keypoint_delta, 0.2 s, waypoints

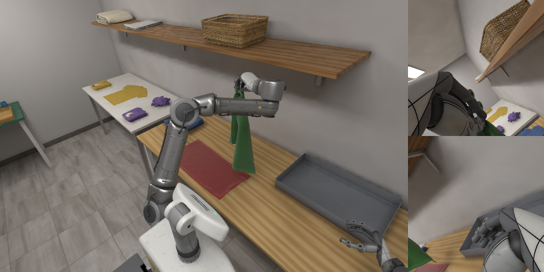R 473 850 480, -71 29 65, 68 0 74, 63, tips 12 11 134, 25 90 135, 7 91 135, -11 91 131. L 137 454 984, -31 75 59, 35 67 -66, 0, tips 19 -50 132, 27 -61 136, 6 -61 135, -11 -54 132. Base. Camera 1131, -5 58 81, 100 9 0

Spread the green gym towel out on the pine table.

R500500500497500496503500503t500500500i500499500m500499500r500499500 L478500532498499499497499498t502476487i495519492m500510495r500500500 B500500500
